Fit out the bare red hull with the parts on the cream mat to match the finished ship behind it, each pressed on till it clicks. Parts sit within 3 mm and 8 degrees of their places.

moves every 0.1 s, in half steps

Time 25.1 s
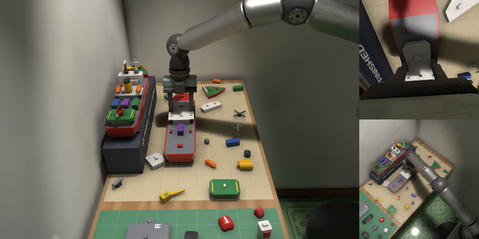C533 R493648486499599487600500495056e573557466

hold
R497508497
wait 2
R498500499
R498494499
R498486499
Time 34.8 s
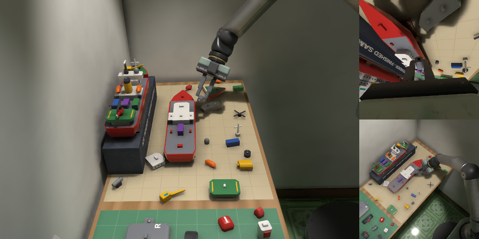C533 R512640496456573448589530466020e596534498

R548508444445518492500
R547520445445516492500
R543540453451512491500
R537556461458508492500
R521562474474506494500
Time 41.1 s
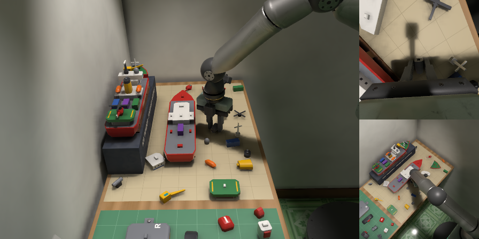C533 R522662479504600508585500448027e580543445

hold
R500500500500500500495
hold
R500500500500500500495
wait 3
R500472500500496500500
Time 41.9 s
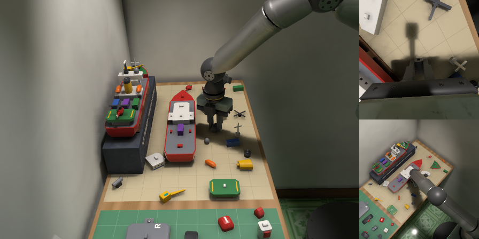C533 R522662479504600508585500448020e580543445

R500448500498490499500
R498454499498470499500
R498476499497452497500
R500490497494444498500
R498496499494442498500
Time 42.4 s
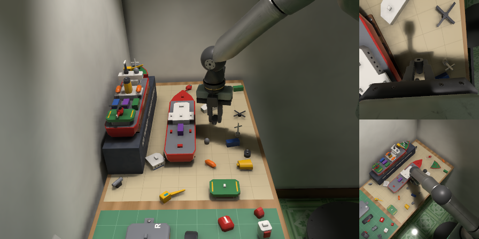C533 R522653479503600506598498479020e584536449

R498500499496442499500
R498500496496442499500
R498498499496442499500
R498500499496442499500
R500500497497442500500
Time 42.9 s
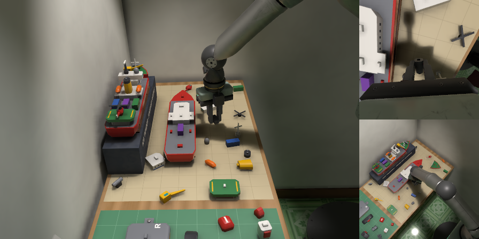C533 R521653478502600503594497534020e585534456

R500500497496442502500
R498498499496442502500
R497498500497442500500
R497498497497442500500
R498500496497442500500
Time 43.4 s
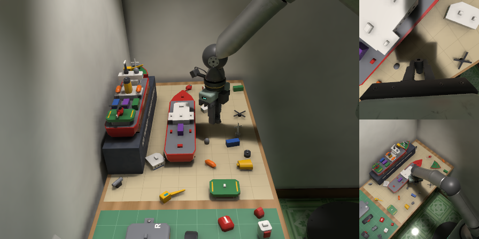C533 R521652477500600501561500579020e586532464

R500500497499442502500
R498500499497442503500
R498498499497442503500
R498498499497442503500
R500500497497442503500
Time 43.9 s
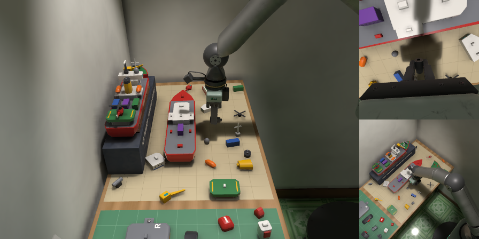C533 R520652477498600498509502600020e588532471

R498500499500442503500
R498500499500442503500
R498500496499442504500
R498500499499442504500
R498500499499442504500
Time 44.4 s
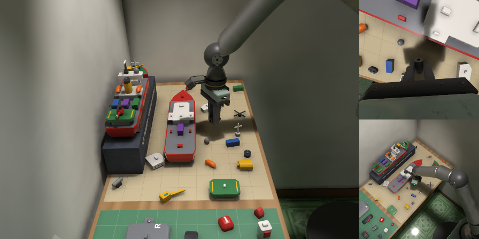C533 R520652476496600496454502589020e589532478

R498502499499442504500
R500506497501446506500
R500522497501460506500
R500536500500474503500
R500528500
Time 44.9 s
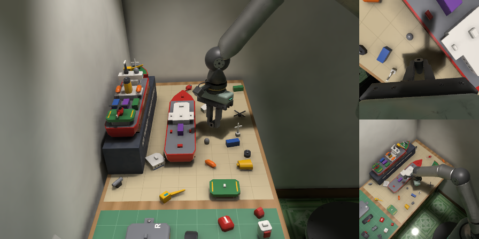C533 R520657476495600493421500561020e588535484

R498508499500498500500
R500500500
hold
hold
hold
R500510500500498500500
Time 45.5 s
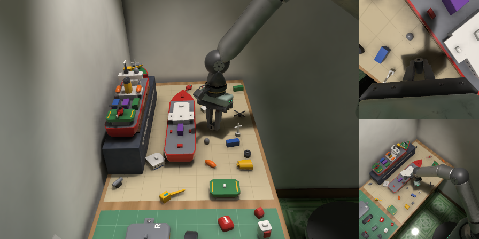C533 R520658476495600493420500560020e587536484

R500518500500498497500
R500518500
R500514500
hold
hold
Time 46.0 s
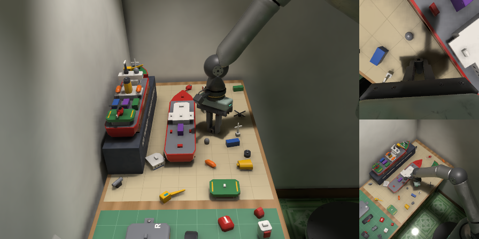C533 R520662476496600493420501559020e586539485

R500500500
hold
R500500500500500500510
R500500500500500500509
hold
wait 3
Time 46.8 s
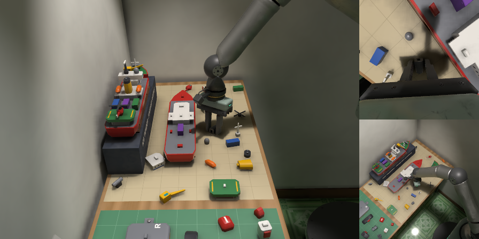C533 R520662476496600493420501559029e586539485

R500472503499500502500
R503450505493500505500
R508458509479500516500
R511482512463500527500
R510494516455500533500
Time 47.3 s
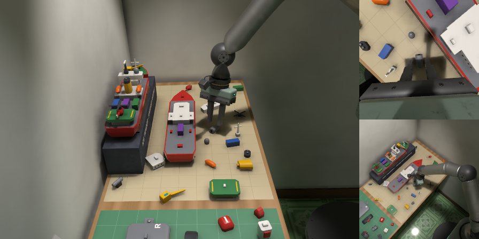C533 R521654477485596478420501559029e595534497

R510500513454500535504
R510500513453500536500
R510498516453500536500
R509496518454500535500
R509496515458500533500
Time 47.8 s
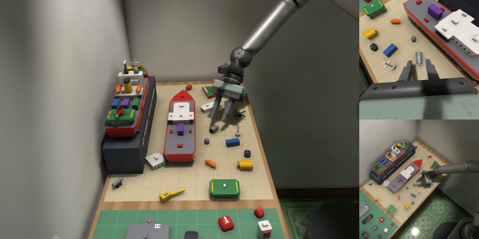C533 R524654481460573445419500559033e618558538

R507496511472502521500
R502498504
R498500499497500503500
hold
hold
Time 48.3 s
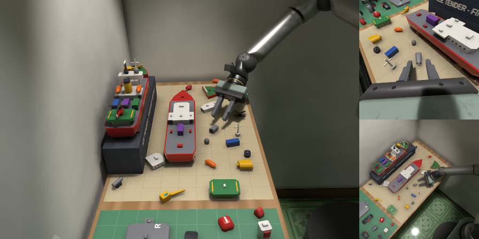C533 R525653483451557434420500559033e626571546

R491512485
R485522475500500497500
R480524471
R480522474500500500494
R484518479
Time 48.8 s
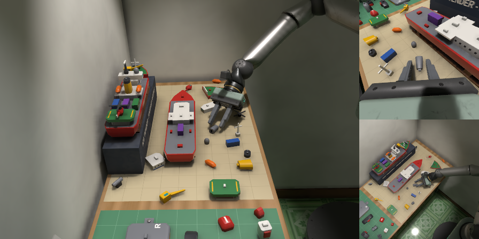C533 R521658477452558434419501559027e620575544

R489514486
R495508493
hold
hold
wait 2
R500500500500500500495
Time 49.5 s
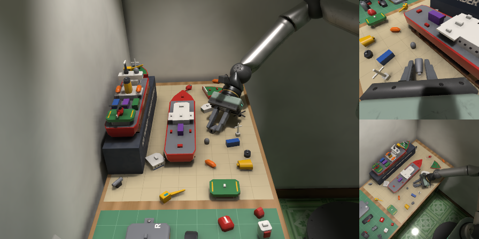C533 R519660475452558434419500559027e618577543

hold
R500500500500500500495
hold
R500500500500500500495
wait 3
R500470500
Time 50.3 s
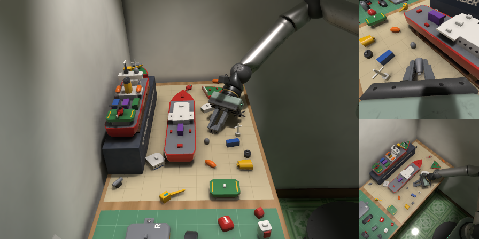C533 R519660475452558434419500559020e618577543

R497440500503500500500
R491424508517498498500
R481422518531496494500
R473440524543494491500
R466466532552492490500
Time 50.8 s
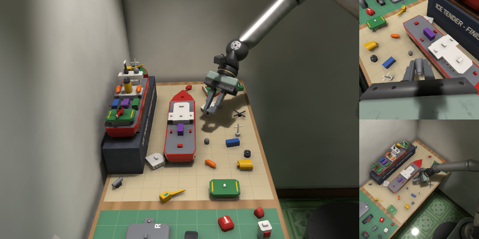C533 R516642478456572447418491556020e614549531

R464484535556490488500
R463490537555490486500
R463496537557488484500
R466502539558488483500
R466502539556488481500
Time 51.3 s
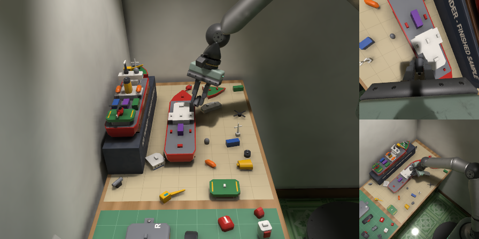C533 R507639487468593482411477540020e597532499

R464502541555488480500
R464504541553486479500
R466504539554486477500
R467502538554488474500
R467500538553488473500
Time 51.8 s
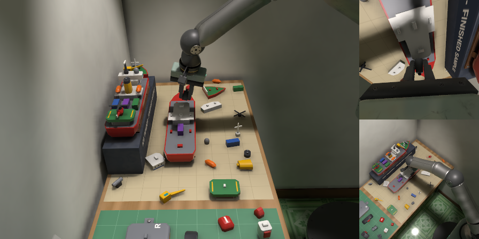C533 R496639499488594532403483515020e582541477

R466502539551488472500
R468506536550488471500
R478526524538492479500
R489542514522496489500
R497532510
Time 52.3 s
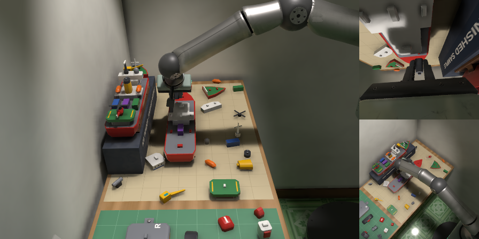C533 R489643506502577564400499504020e571561465

R500514503501498498500
hold
R500502500
R500502500500500500492
R502506501500502497500
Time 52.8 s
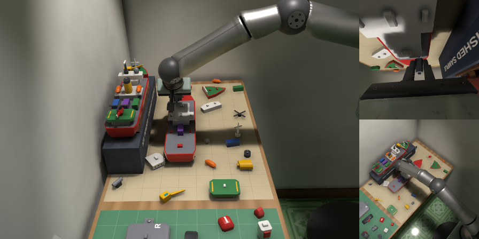C533 R489644506502577564400500503020e570563465

R500510503
R500512503
R502508501
R500508500
R500508500
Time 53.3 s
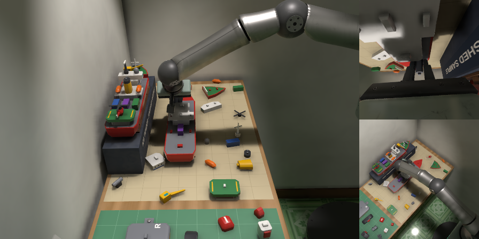C533 R489647507503577564400501504020e570565466

R500508500498500499500
R500508500
R500506500
hold
hold
R500512500
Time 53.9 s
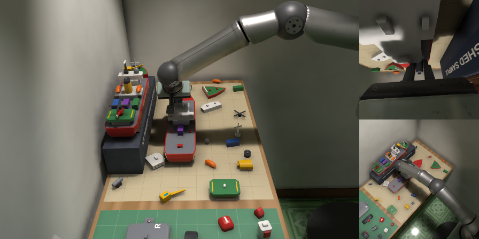C533 R489648507504577564400502504020e569566466

R500520500
R500528500
R500532500
R499536502
R499538502
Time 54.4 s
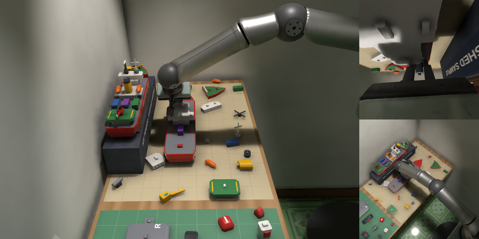C533 R489649507503576565400501504020e569568465

hold
hold
R500522500
R499510502
R499504502
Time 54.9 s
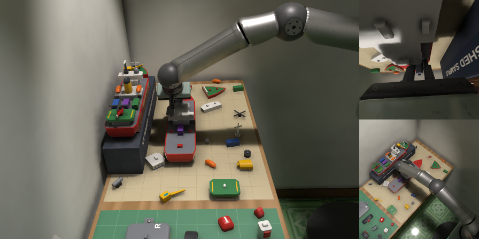C533 R489649507504577564400501504020e569567465

R499498502498500499500
R500496500
hold
hold
R500496500500500500510
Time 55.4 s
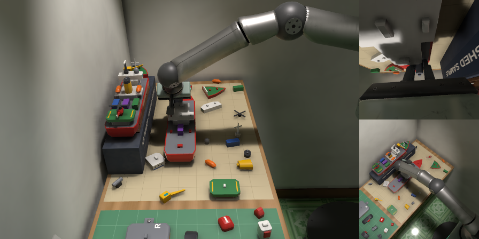C533 R489649507503577563400501504021e569566466

hold
hold
hold
R500502500
hold
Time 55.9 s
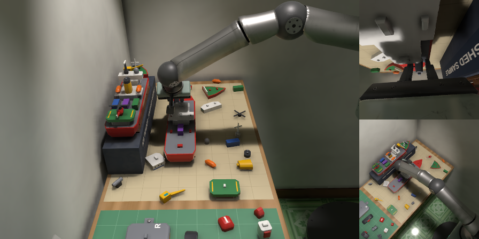C533 R489648507503577563400501504030e569566466

hold
hold
R501476483500502500500
R502454468499508504500
R513452484495522519500
R523464513490538531500
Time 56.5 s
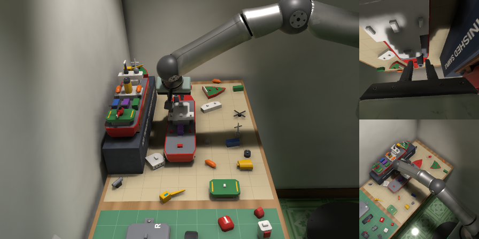C533 R490641503504578562401495512030e571560464

R529476528488546534500
R527488530488548534540
R529494531488548531540
R530496532488550531540
R529498531489550530540
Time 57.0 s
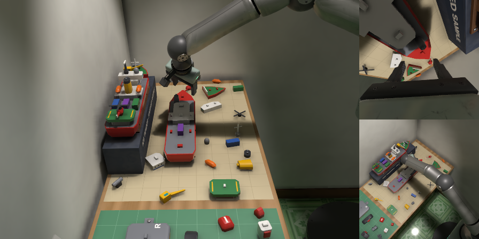C533 R498637511503586551423470556072e577548471

R528500533489550527500
R526502531489550527500
R528502533489552527500
R529502531488552524500
R529500531487552523500
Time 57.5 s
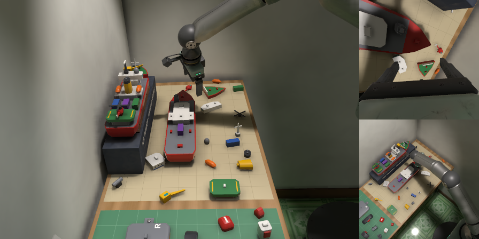C533 R505637520503592540468463587103e581542477

R529500528485554521500
R529500531486554520500
R528502533488554518500
R529502531489556517500
R529500531487556516500
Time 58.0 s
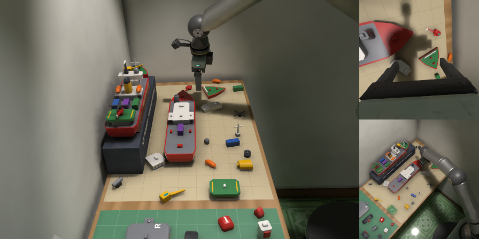C533 R513638529502596527524474593103e586538483

R529500531486554514500
R529502531487556513500
R527506530487556510500
R529510531487556510500
R529514534488558508500
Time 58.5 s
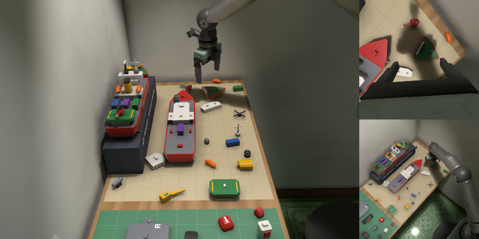C533 R521639538501599513572490569103e589537490

R529522531487558507500e508512535
R526534529486556504500e505518538
R526544529487550503500e499524533
R521548522490542502500
R513532513493526502500
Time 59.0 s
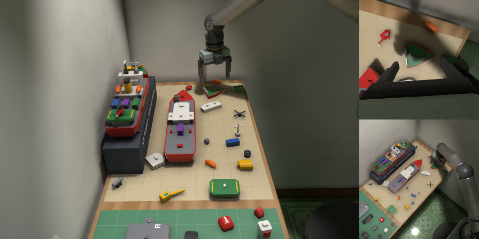C533 R528647545501600502595499530103e589542498

R505510507
hold
hold
R500518497
R498538496
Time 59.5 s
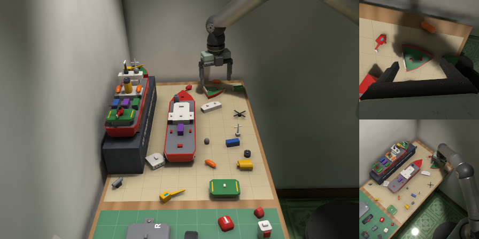C533 R529650546500600500597500522103e589544500

R498544496
R498540499502500501494
R501532498
R500524500
R500512500
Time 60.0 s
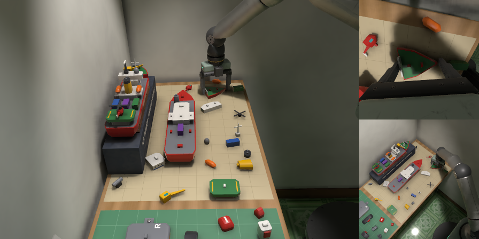C533 R528661546500600500597500522097e586549501

hold
hold
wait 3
R500500500500500500495
hold
R500500500500500500495
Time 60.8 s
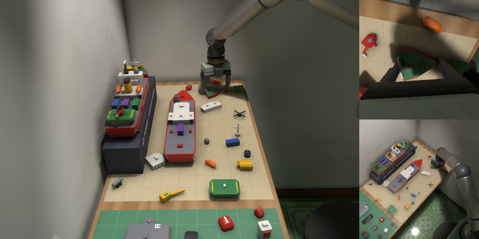C533 R528662546500600500597500522092e586549501

hold
R500500500500500500495
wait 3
R498474499500498500500
R494448498500494500500
R479446485501476498500
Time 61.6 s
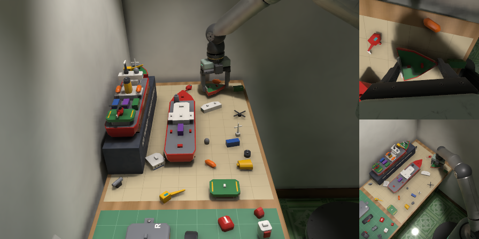C533 R528656545500600500597500525089e587546500

R462460474501458498500
R451472468500448500500
R451476468500446500500
R451482468500446500500
R451482468500446500500
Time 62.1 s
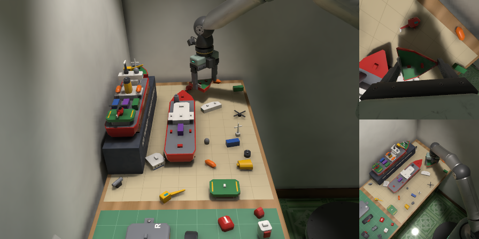C533 R516648537500600501575499566089e586547497

R451482468500446500500
R450482467500446500500
R452482467500446500500
R451482468500448500500
R451484468500448500500
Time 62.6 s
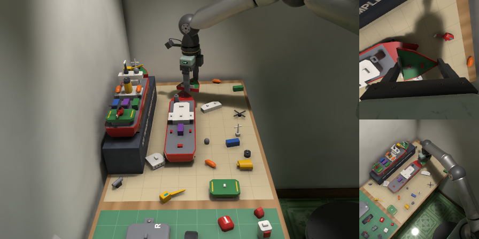C533 R502643528500600501532499595089e581554495

R453492469500448500500
R466512478500462500500
R482530488500480500500
R493524497
hold
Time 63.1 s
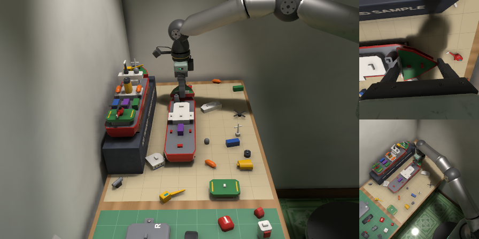C533 R495646523500600501503499600089e577563494

hold
hold
R499506502497500503490
R499510502498500506500
R500510503
